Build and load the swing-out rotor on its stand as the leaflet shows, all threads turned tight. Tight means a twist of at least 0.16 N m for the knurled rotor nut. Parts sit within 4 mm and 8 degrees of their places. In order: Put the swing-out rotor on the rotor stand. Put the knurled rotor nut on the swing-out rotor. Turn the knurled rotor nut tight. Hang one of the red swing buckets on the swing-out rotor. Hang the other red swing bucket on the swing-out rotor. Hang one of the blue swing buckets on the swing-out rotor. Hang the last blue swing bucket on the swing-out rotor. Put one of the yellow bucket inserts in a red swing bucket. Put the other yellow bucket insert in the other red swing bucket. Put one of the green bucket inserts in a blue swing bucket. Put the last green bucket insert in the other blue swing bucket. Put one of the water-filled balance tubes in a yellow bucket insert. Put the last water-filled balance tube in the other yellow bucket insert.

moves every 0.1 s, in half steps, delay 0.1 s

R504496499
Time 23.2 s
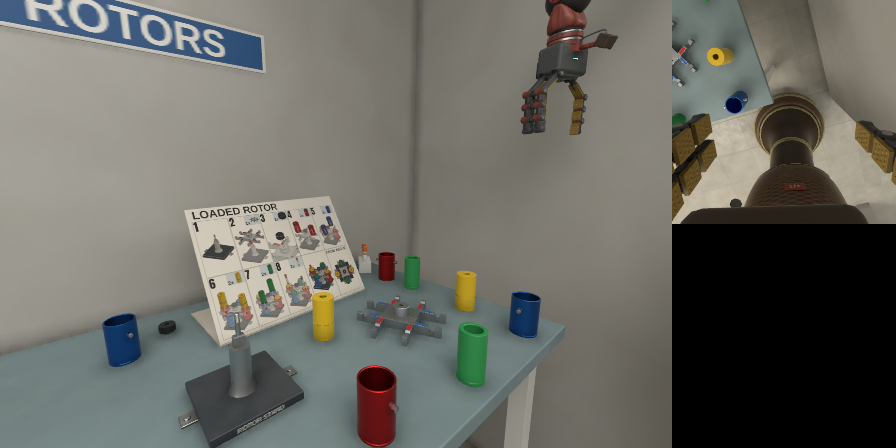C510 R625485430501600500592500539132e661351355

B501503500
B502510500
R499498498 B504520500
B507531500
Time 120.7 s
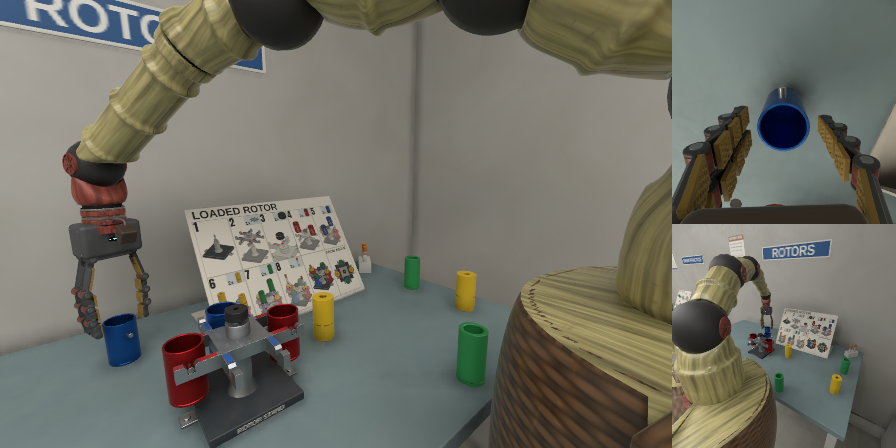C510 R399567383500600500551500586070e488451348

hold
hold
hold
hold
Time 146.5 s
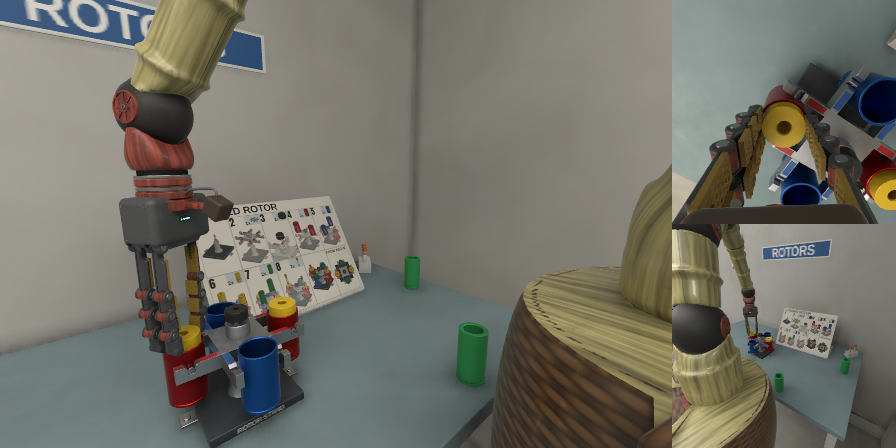C510 R448553347501600500528500596041e518407328

hold
hold
hold
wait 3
R506474498500500500507
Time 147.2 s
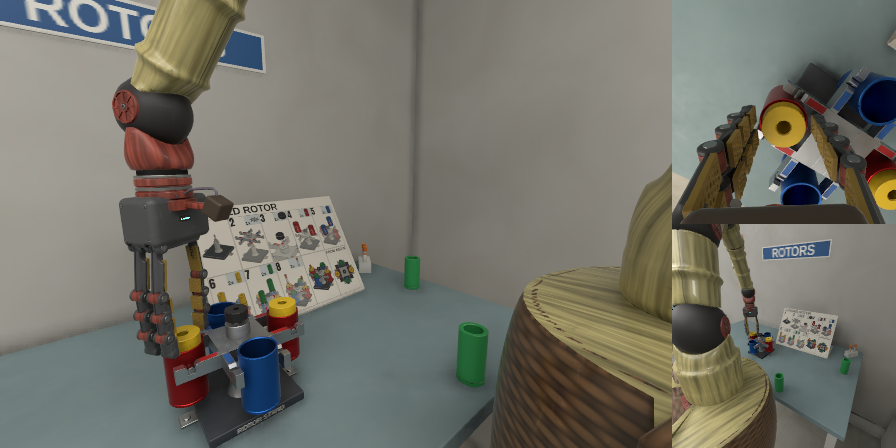C510 R448553347501600500528500596055e518407328

R513452500500498500500
R537440505500496500500
R570444510500494500500
R594458515500492500500
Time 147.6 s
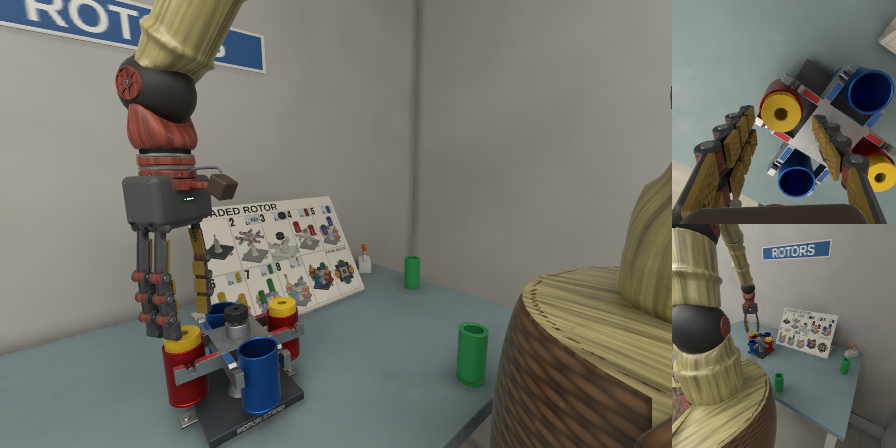C510 R451546348501600500527500596061e524402327

R608474517500490500500
R612488518500490500500
R612494518501490498500
R614498518501490498500
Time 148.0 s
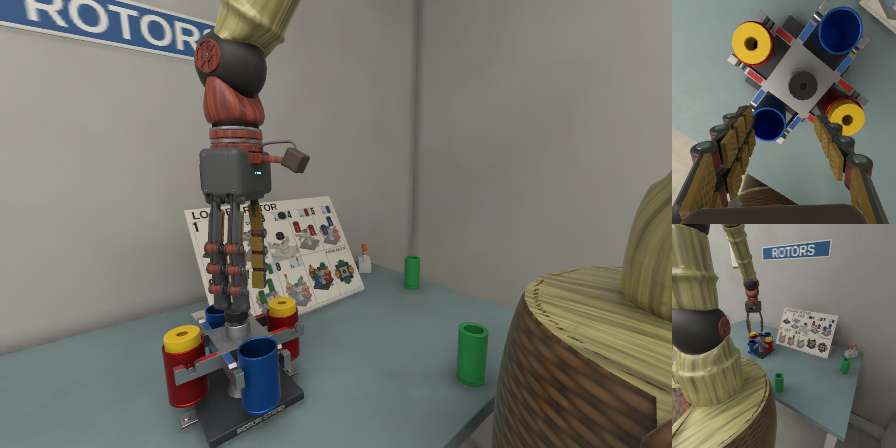C510 R473540351499600499520501598062e540393326

R615502520501490498500
R615506520501490498500
R615508520501490498500
R614512518501492498500
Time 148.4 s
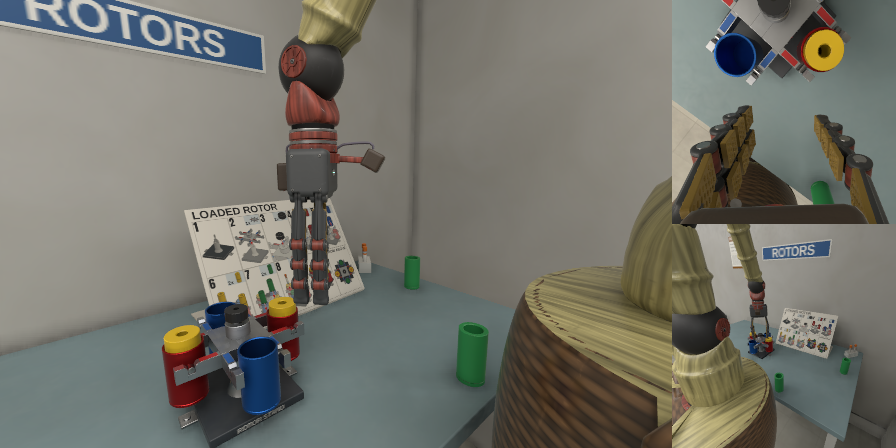C510 R496540356500600500513500599062e554389325

R612514518501492498500e542490502
R613516520501490498500e539492503
R615518520501490498500e537496504
R614520518502490499500e535500504
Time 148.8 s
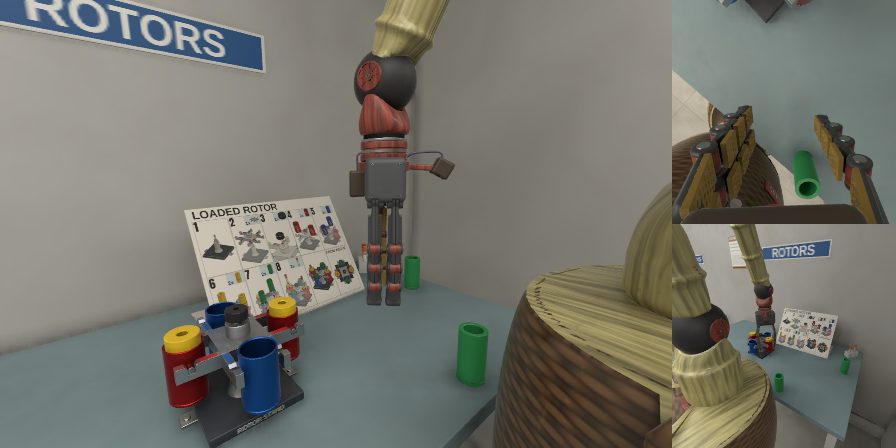C510 R520543360499600500506500600062e565386325

R612522518502490499500e530502508
R610526519501490498500e524506516
R604530519503492497500e517508520
R581530513503492497500
